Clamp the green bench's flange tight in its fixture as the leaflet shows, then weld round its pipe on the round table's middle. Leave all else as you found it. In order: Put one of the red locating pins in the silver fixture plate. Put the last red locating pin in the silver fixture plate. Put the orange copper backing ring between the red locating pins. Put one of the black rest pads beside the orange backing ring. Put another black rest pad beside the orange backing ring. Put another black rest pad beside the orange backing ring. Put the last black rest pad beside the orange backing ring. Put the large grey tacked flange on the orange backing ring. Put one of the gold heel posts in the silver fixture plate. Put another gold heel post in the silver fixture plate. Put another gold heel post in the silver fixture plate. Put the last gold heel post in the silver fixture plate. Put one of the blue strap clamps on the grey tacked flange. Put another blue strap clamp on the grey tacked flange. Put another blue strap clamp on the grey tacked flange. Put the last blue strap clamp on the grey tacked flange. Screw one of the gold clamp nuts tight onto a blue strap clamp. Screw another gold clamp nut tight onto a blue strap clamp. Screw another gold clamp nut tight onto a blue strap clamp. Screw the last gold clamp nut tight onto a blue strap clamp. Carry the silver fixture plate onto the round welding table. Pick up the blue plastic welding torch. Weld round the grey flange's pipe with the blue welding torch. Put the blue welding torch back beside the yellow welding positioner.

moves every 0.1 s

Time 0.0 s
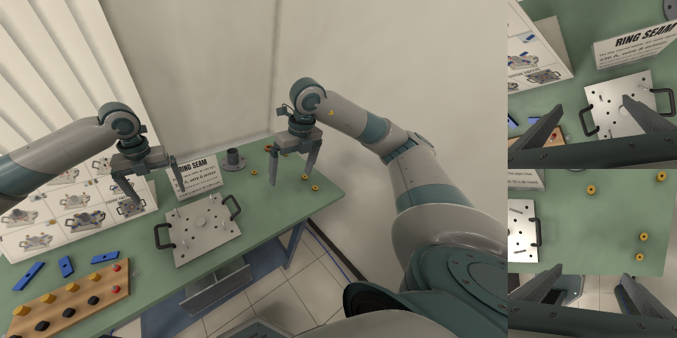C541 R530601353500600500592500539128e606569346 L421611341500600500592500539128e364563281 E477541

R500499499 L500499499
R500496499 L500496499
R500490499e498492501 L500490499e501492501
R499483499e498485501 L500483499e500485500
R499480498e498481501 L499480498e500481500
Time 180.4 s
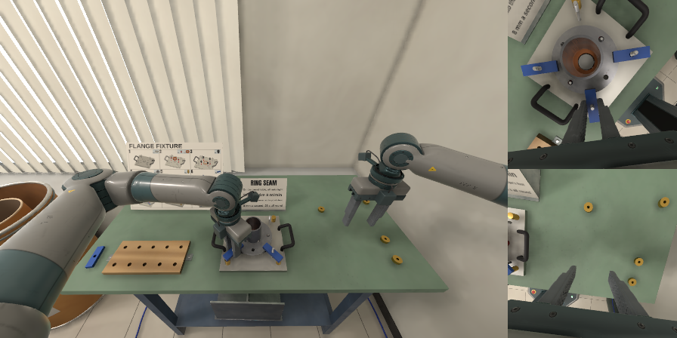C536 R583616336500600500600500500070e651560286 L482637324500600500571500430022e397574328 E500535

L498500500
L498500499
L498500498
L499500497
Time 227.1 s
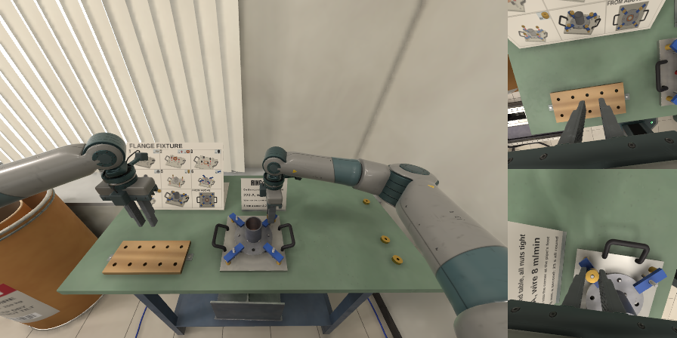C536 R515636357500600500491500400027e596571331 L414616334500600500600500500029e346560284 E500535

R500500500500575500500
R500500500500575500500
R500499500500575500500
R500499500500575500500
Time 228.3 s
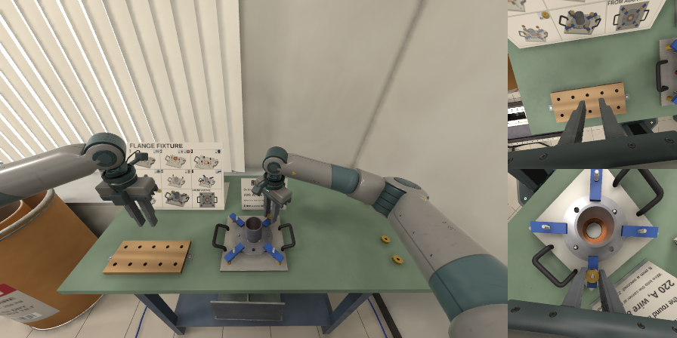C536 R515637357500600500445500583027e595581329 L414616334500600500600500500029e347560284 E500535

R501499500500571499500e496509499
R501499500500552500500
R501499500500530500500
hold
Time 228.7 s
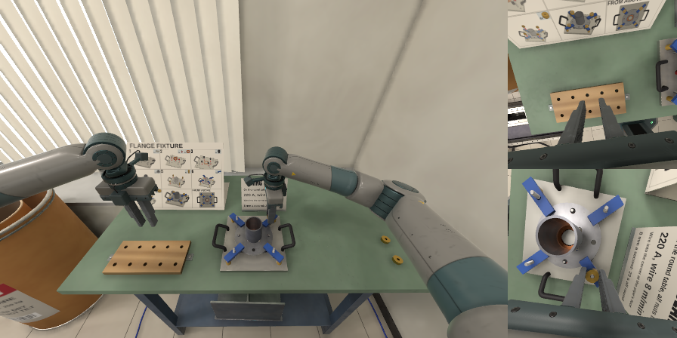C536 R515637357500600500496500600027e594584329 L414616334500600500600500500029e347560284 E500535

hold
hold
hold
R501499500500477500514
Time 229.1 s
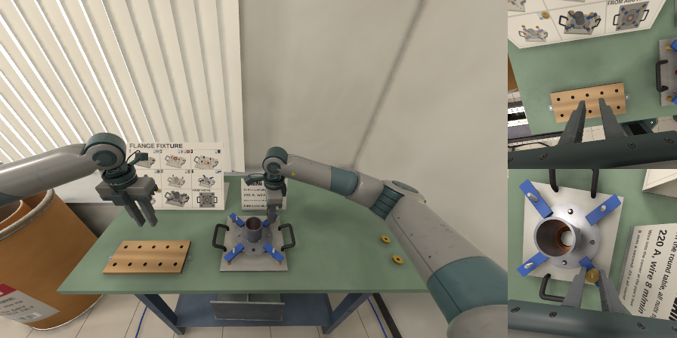C536 R515637357500600500498500600027e594584329 L414616334500600500600500500029e347560284 E500535

R501499500500454500509
R501499500500435500500
R501499499500428500500
R501499498500426500500
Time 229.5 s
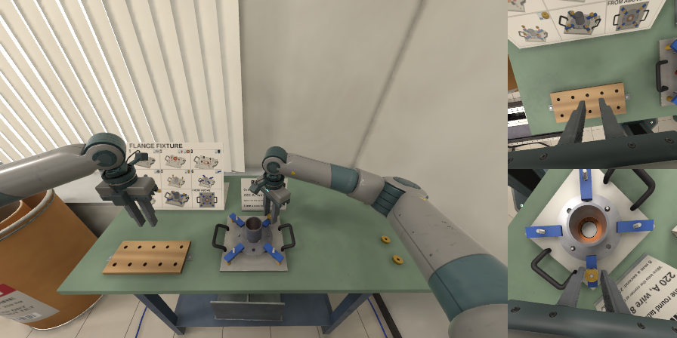C536 R515637357500600499436501577036e594581329 L414616334500600500600500500029e347560284 E500535

R501499498500425500500
R501499499500425500500
R502500499500425500500
R501499499500425501500
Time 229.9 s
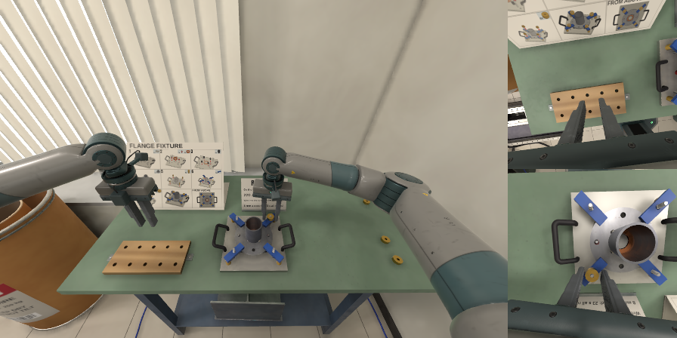C536 R515637357501600500400501506036e595578330 L414616334500600500600500500029e347560284 E500535

R501499499500425501500
R501499499500425501500
R501499499500425500500
R501499499500426500500
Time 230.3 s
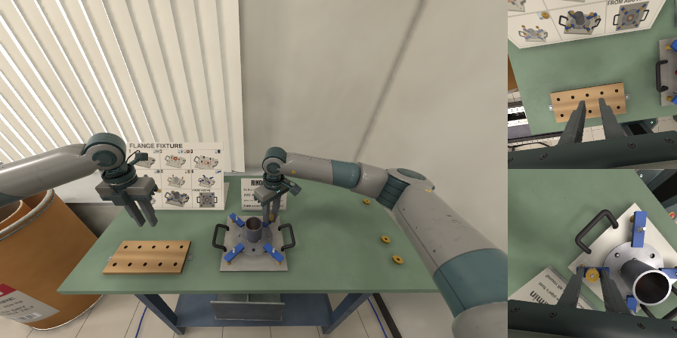C536 R515637357500600500428500430036e596575330 L414616334500600500600500500029e347560284 E500535

R501499499500426500500
R501499499500426500500
R501499499500425500500
R501499499500425501500
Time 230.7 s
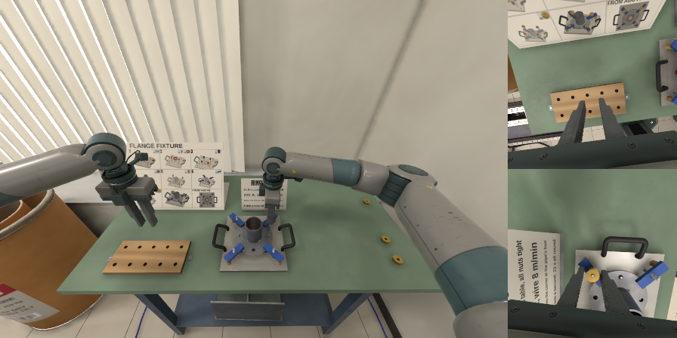C536 R515637357501600500502500400036e596572331 L414616334500600500600500500029e347560284 E500535

R501499499500425500500
R501499499500425500500
R501499499500425500500
R501499499500425500500
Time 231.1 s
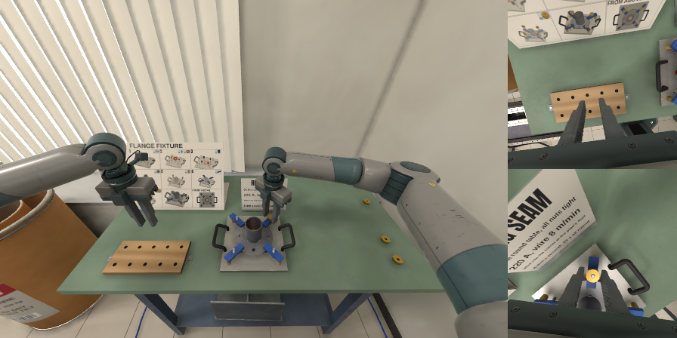C536 R515637357500600501575500433036e596570331 L414616334500600500600500500029e347560284 E500535

R501499499500426500500
R501499499500426500500
R501499499500425500500
R501499499500425500500
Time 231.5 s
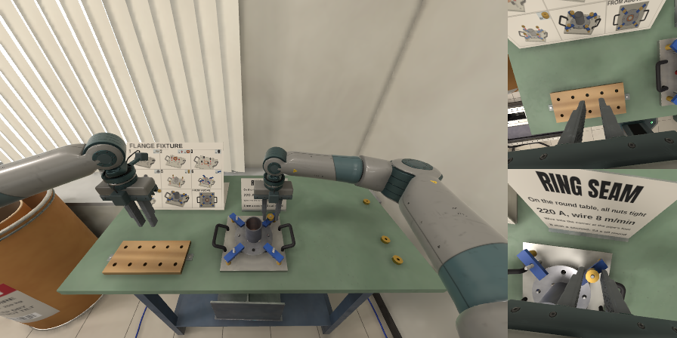C536 R515637357500600500600500509036e597568331 L414616334500600500600500500029e347560284 E500535

R501499499500425500495
R501499499500425500500
R501499499500429500500
R501499499500448500500
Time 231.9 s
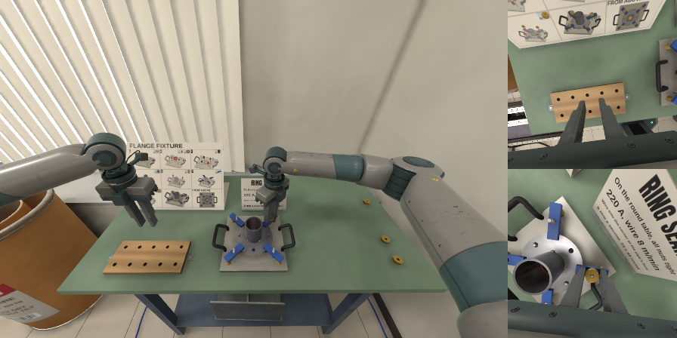C536 R515637357500600500562500578031e597566331 L414616334500600500600500500029e347560284 E500535

hold
hold
hold
R501499499500499500500
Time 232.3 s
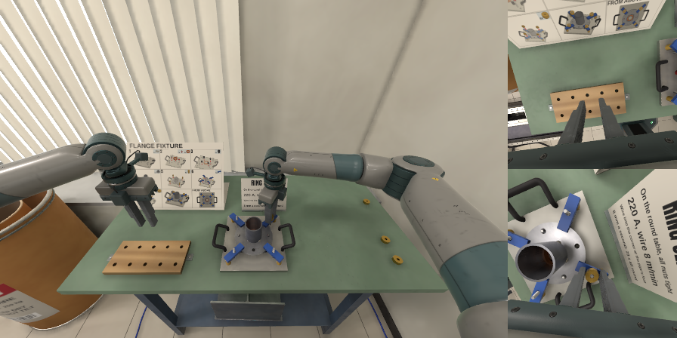C536 R515637357500600500548500588031e597566331 L414616334500600500600500500029e347560284 E500535

hold
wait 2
R500499499500523500485e498499501
R500499499500546500500
R501500500500565500500
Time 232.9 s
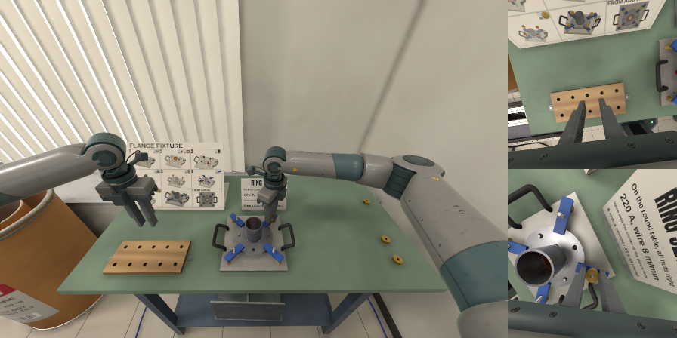C536 R515636357500600500563501577027e596565331 L414615334500600500600500500029e347560284 E500535

R501499499500572500500
R501499499500574500500
R501499499500575500500
R501499499500575500500
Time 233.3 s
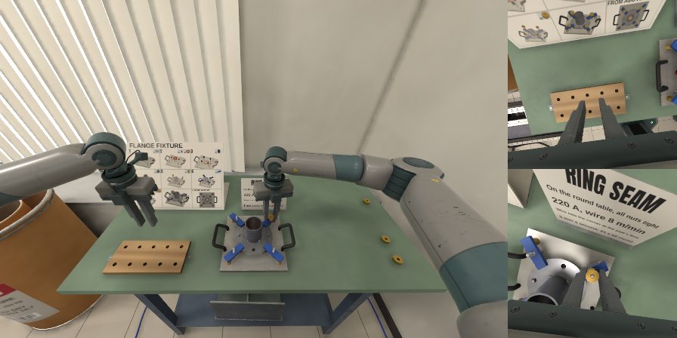C536 R515636357499600500600501509027e597567331 L414615334500600500600500500029e347560284 E500535

R501499499500575499500
R501499499500575499500
R500499499500575499500
R500499499500575500500
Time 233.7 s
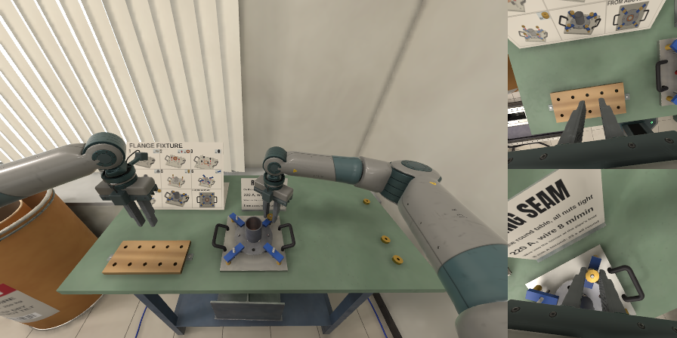C536 R515636357500600500574500433027e596569331 L414615334500600500600500500029e347560284 E500535

R500499499500575500500
R500499499500574500500
R500499499500574500500e498505500
R500499500500575500500
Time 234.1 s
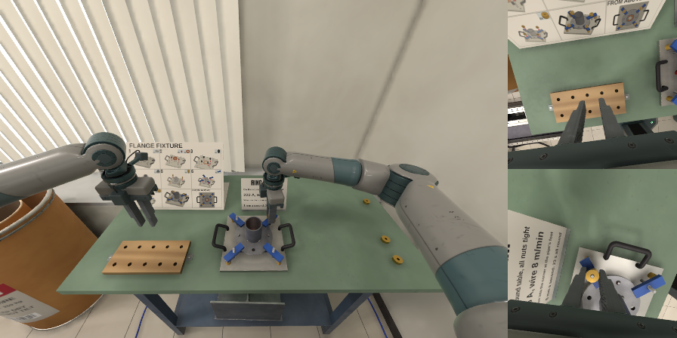C536 R515636357500600500502500400027e596572331 L414615334500600500600500500029e346560284 E500535

R500499500500575500500
R500499500500575500500
R500499500500575500500
R500499500501575500500
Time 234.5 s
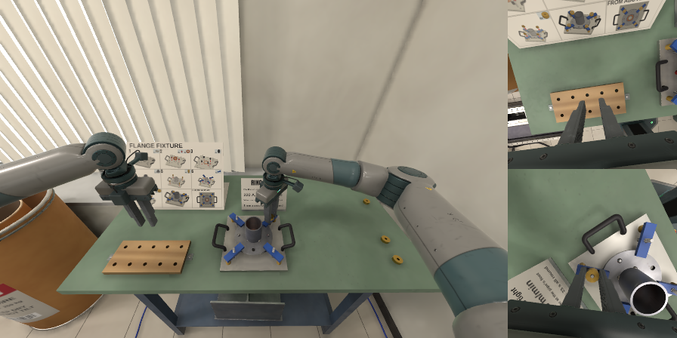C536 R515636357501600499428500431027e596574331 L414615334500600500600500500029e346560284 E500535

R500499500501575500500
R500499500501575500500
R500499500501575500500
R500499500501575500500
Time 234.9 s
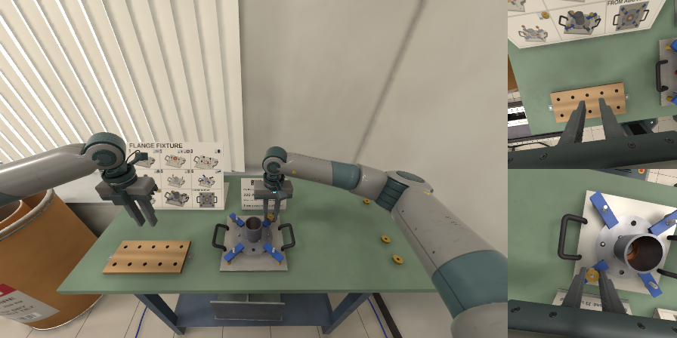C536 R515637356500600499400500506027e595577330 L414615334500600500600500500029e346560284 E500535

R501499500501575500500
R501499500500575500500
R501499500500575500500
R501499500500574500500
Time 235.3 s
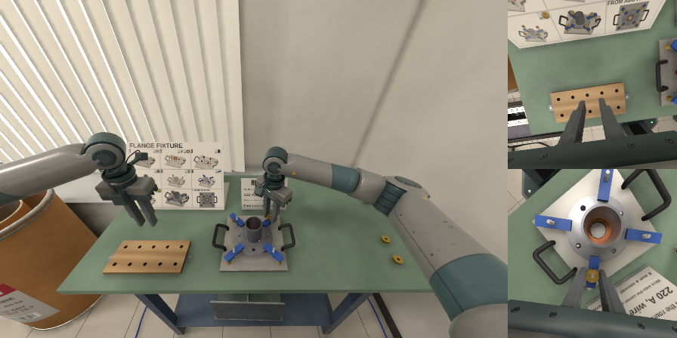C536 R515637357500600500437500578027e595581329 L414615334500600500600500500029e347560284 E500535

R501499500500571500500e496509499
R501499500500552500500
hold
R501499500500512500500
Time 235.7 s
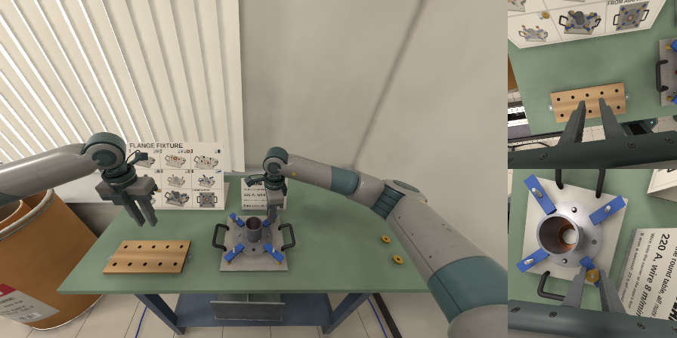C536 R515637357499600500495500600027e595584329 L414615334500600500600500500029e347560284 E500535

hold
hold
hold
hold
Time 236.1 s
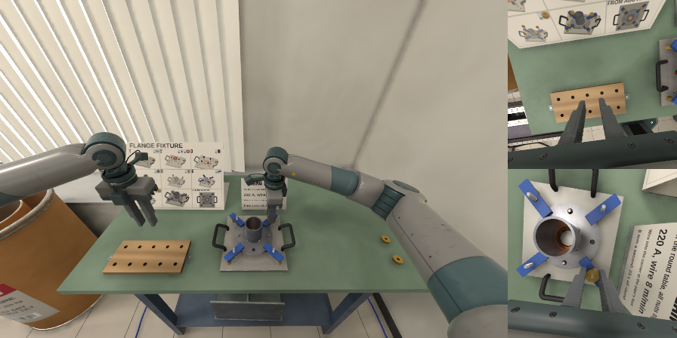C536 R515637357499600500499500600027e595584329 L414615334500600500600500500029e347560284 E500535

R501499500500477500514
R501499500500454500509
R501499499500434500500
R501499498500427500500
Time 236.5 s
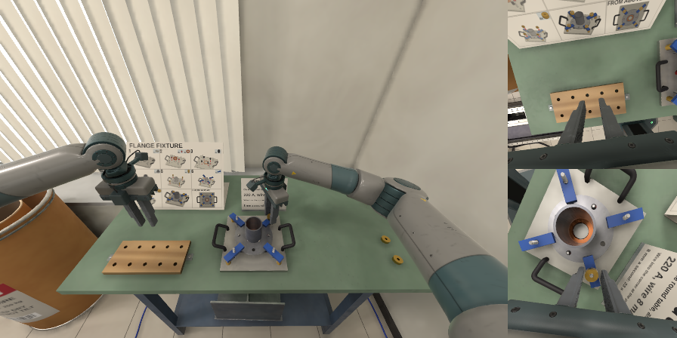C536 R515637357500600500453500588036e595582329 L414615334500600500600500500029e347560284 E500535

R501499498500426500500
R501499499500426500500
R501499499500425500500
R501499499500425500500
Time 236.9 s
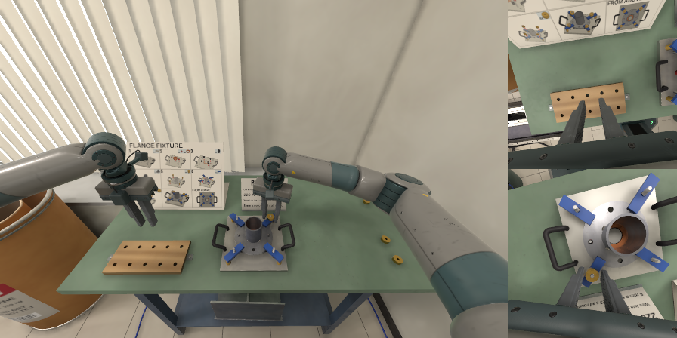C536 R515637357500600499403501526036e595578330 L414615334500600500600500500029e347560284 E500535

R501499499500425500500
R501499499500425501500
R501499499500425501500
R501499499500425501500
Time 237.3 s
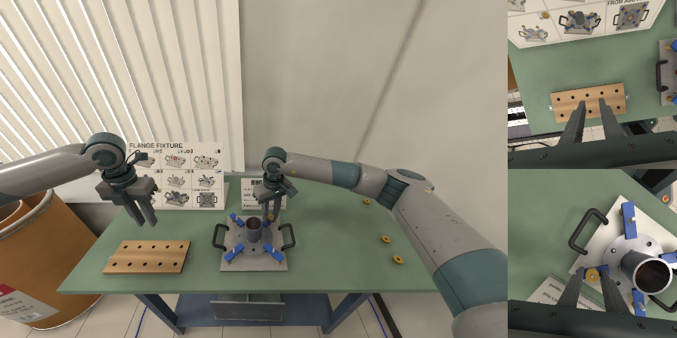C536 R515637357500600500415500447036e595575330 L414615334500600500600500500029e347560284 E500535

R501499499500426500500
R501499499500426500500
R501499499500426500500
R501499499500425501500
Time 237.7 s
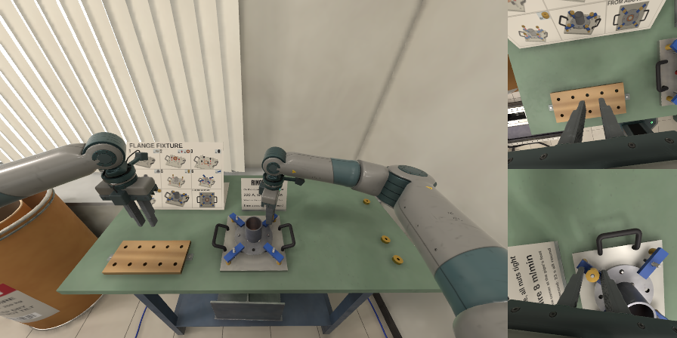C536 R515637357501600500481500402036e596573331 L414615334500600500600500500029e347560284 E500535

R501499499500425501500
R501499499500425500500
R501499499500425500500
R500499499500425500500
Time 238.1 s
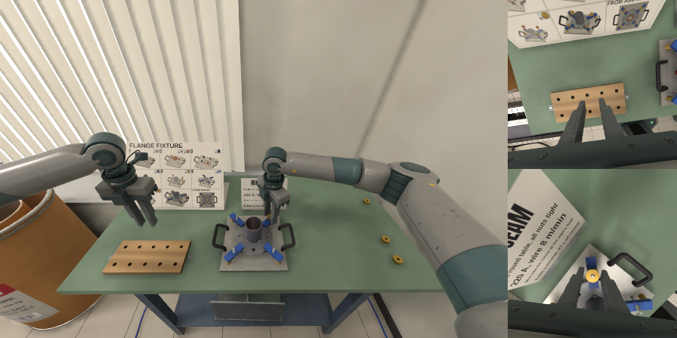C536 R515637357500600500559500420036e596570331 L414615334500600500600500500029e347560284 E500535

R501499499500425500500e501490501
R501499499500425500500
R501499499500426500500
R501499499500426500500
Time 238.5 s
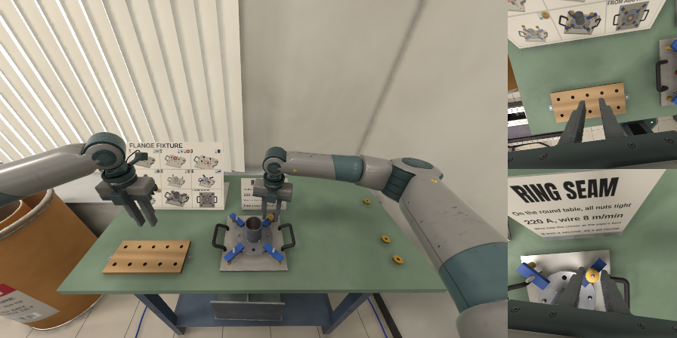C536 R515637357500600500599500489036e596567331 L414615334500600500600500500029e347560284 E500535

R501499499500426500500
R501499499500425500495
R501499499500425500500
R501499499500429500500
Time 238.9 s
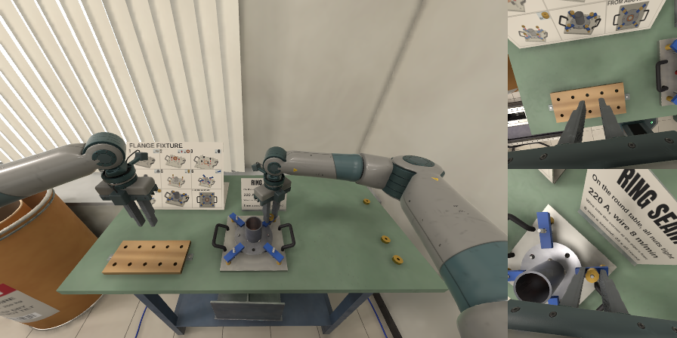C536 R515636357500600500576500565031e596566331 L414615334500600500600500500029e347560284 E500535

R501499499500448500500
R501499499500470500500
hold
hold
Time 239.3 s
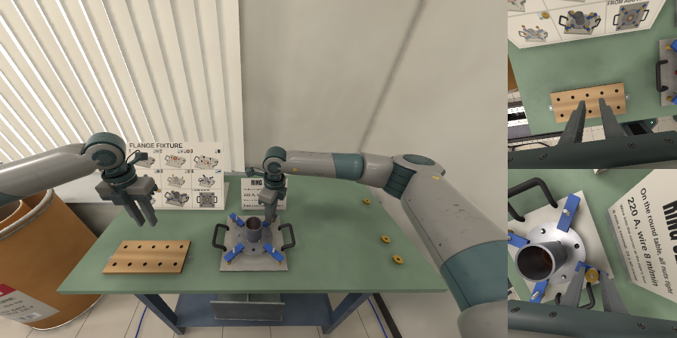C536 R515636357500600500548500588031e596565331 L414615334500600500600500500029e347560284 E500535

hold
hold
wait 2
R501499499500520500485
R501499499500540500500
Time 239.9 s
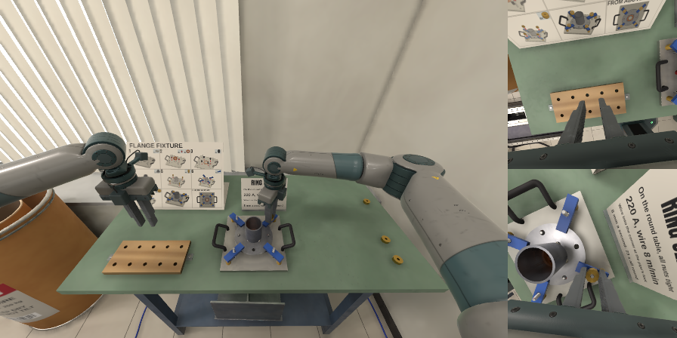C536 R515636357500600500556500583026e596565331 L414615334500600500600500500029e347560284 E500535

R501499499500557500500
R501499499500563500500
R501499499500564500500
R501499499500564500500
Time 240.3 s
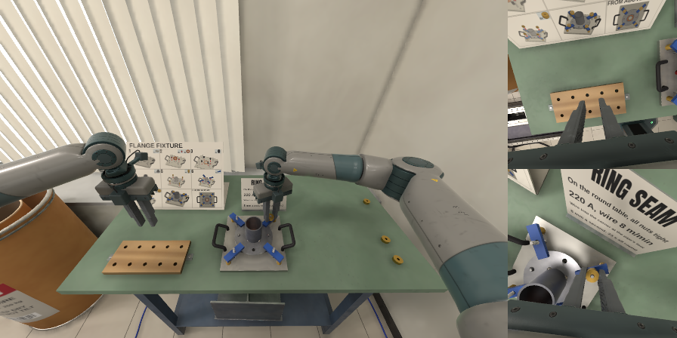C536 R515636357500600500595500530025e596567331 L414615334500600500600500500029e347560284 E500535

R501499499500565500500
R501499499500565500500e499503500
R501499499500565500500
R500499499500565500500
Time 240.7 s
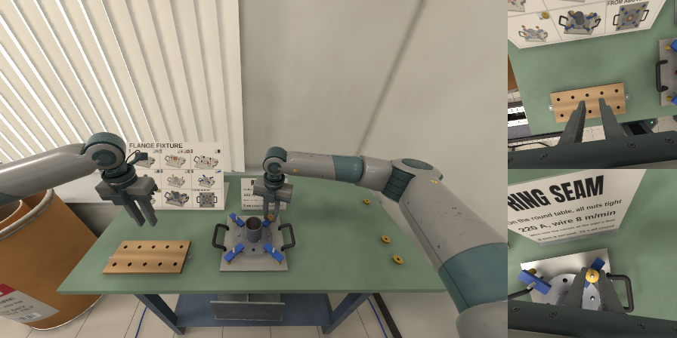C536 R515637357500600500592500460025e596568331 L414615334500600500600500500029e347560284 E500535

R500499499500565500500
R500499499500565500500
R500499499500565500500
R500499499500562500500
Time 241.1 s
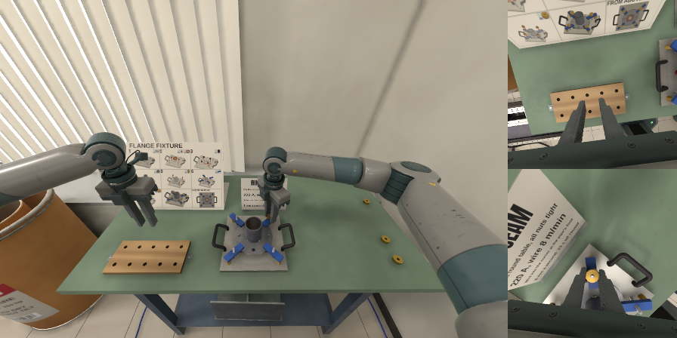C536 R515637357500600500543500410025e596570331 L414615334500600500600500500029e346560284 E500535

R500499499500545500500
R500499499500526500500
hold
hold
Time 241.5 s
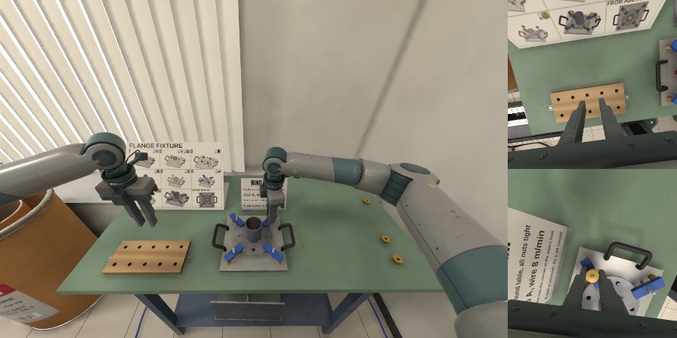C536 R515637357500600500514500401025e596571331 L414615334500600500600500500029e346560284 E500535

hold
hold
R500499500500514500500
R500499500500529500500
R500499500500541500500
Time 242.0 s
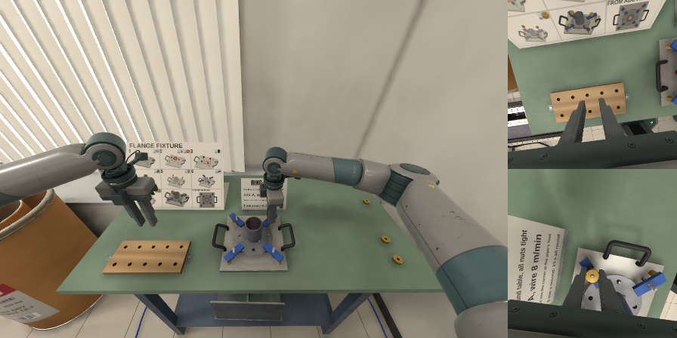C536 R515637357500600500502500400025e596571331 L414615334500600500600500500029e346560284 E500535

R500499500500546500500
R500499500500547500500
R500499500500546500500
R500499500500539500500
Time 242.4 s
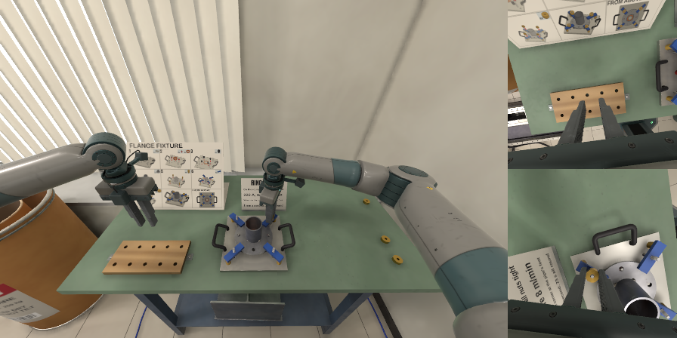C536 R515637357501600500455500411025e596573331 L414615334500600500600500500029e346560284 E500535

R501499499500493500500
hold
hold
hold
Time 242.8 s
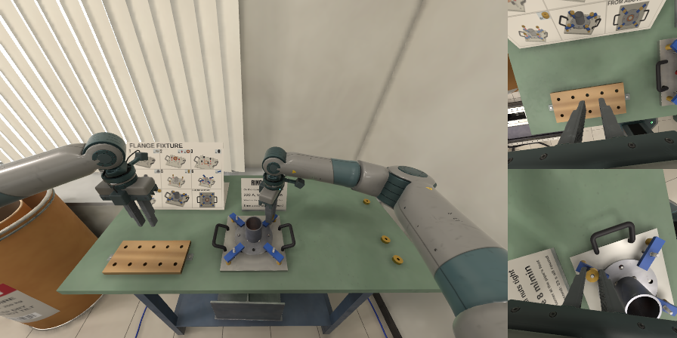C536 R515637357501600500457500410025e596573331 L414615334500600500600500500029e347560284 E500535

hold
R501499499500516500500
R501499499500535500500
R501499499500550500500
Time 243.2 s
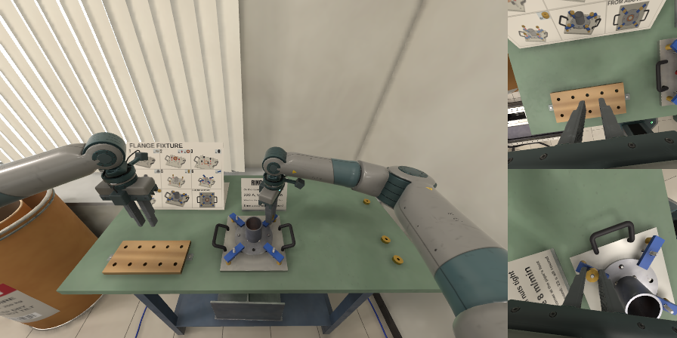C536 R515637356501600500448500414025e596573331 L414615334500600500600500500029e347560284 E500535

R501499499500554500500
R501499499500546500500
R501499499501535500500
R501499499501521500500
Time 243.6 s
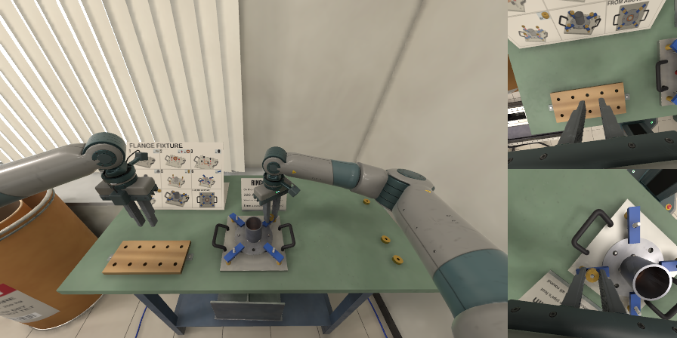C536 R515637356500600499413500450028e596575330 L414615334500600500600500500029e347560284 E500535

R501499499501511500507
hold
hold
hold
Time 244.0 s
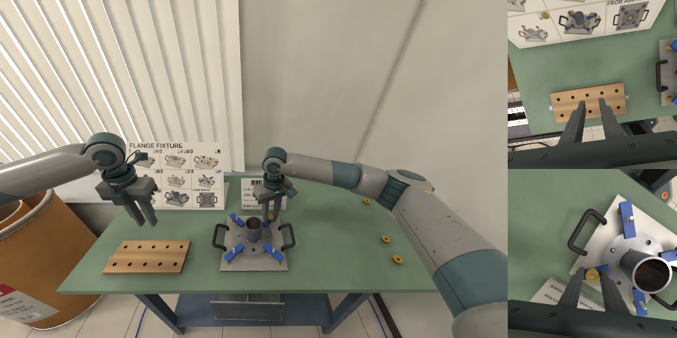C536 R515637356500600500409500459035e596576330 L414615334500600500600500500029e347560284 E500535

R501500499500497500500
R501500499500483500500
R501499499500467500500
R501499499500454500500
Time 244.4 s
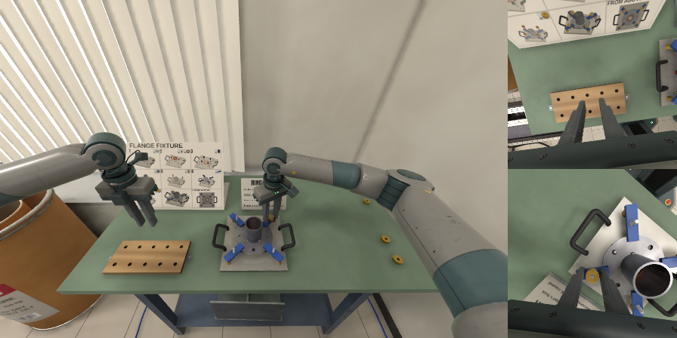C536 R515637356501600500415501447035e596575330 L414615334500600500600500500029e347560284 E500535

R501498499500449500500
R501499499500447500500
R501498499500449500500
R501491499500460500500
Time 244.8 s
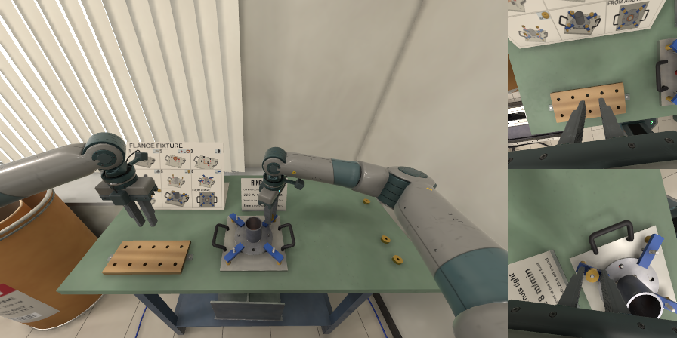C536 R515637356501600500457501410035e596573331 L414615334500600500600500500029e347560284 E500535

R502482499500474500500
R507477497500483500500
R514478495500485500500
R525485491499483500500
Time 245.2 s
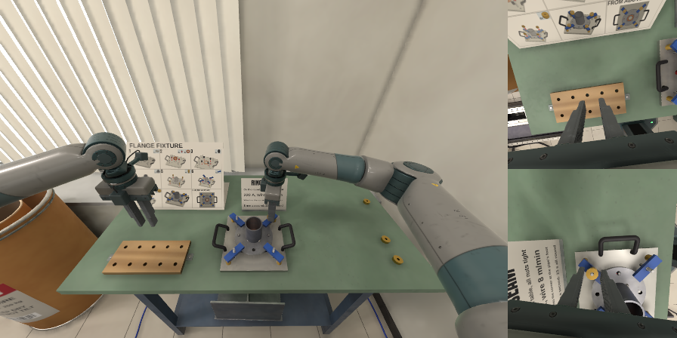C536 R517631356501600501483501402035e598569330 L414615334500600500600500500029e347560284 E500535

R535491487499480500500
R545496485499478500500
R550498483500477500503
R552499481500476500500
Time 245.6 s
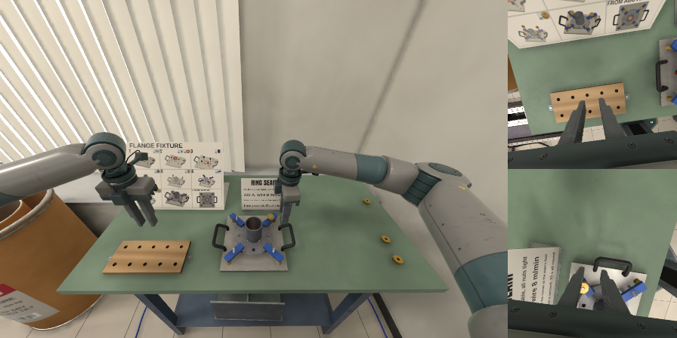C536 R529629352500600500506500400035e609568325 L414615334500600500600500500029e347560284 E500535

R553499481500475500500
R553499481499475500500
R553499481499475500500
R553499481499475500500e544494465
